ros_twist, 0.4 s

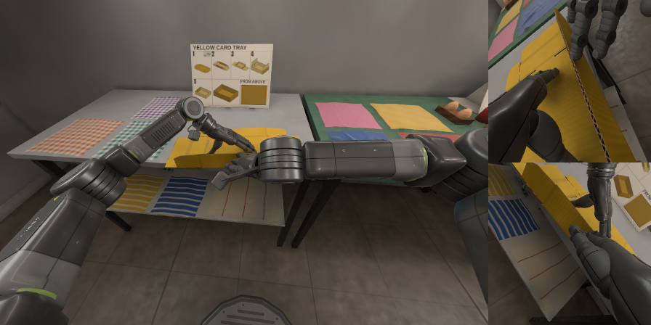R 446 36 881, 2 1 -100, 89 46 2, 31, tips 56 103 74, 26 141 100, 4 157 97, -17 142 101, -40 123 85. L 608 123 835, -1 1 -100, -21 98 1, 96, tips 14 37 106, 26 -141 101, 12 -149 106, -17 -141 102, -30 -124 85. Base. Head 6 36. Camera 161 10 1266, 70 9 -71, 10 -99 -2

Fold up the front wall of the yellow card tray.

right_twist: {linear: {x: -0.001, y: 0.001, z: 0.025}, angular: {x: 0.00, y: 0.00, z: 0.00}}
right_gripper: {position: 0.027}
right_thumb: {thumb_x: 0.000, thumb_y: 0.000, thumb_z: 0.000}
right_index: {index_x: 0.000, index_y: 0.000, index_z: 0.000}
right_middle: {middle_x: 0.000, middle_y: -0.002, middle_z: 0.003}
right_ring: {ring_x: 0.000, ring_y: 0.000, ring_z: 0.000}
right_little: {little_x: 0.000, little_y: 0.000, little_z: 0.000}
left_twist: {linear: {x: 0.000, y: 0.000, z: 0.000}, angular: {x: 0.00, y: 0.00, z: 0.00}}
left_gripper: {position: 0.096}
left_thumb: {thumb_x: 0.000, thumb_y: 0.000, thumb_z: 0.000}
left_index: {index_x: 0.000, index_y: 0.000, index_z: 0.000}
left_middle: {middle_x: 0.000, middle_y: 0.000, middle_z: 0.000}
left_ring: {ring_x: 0.000, ring_y: 0.000, ring_z: 0.000}
left_little: {little_x: 0.000, little_y: 0.000, little_z: 0.000}
cmd_vel: {linear: {x: 0.000, y: 0.000}, angular: {z: 0.000}}
head: {pan: 0.00, tilt: 0.00}
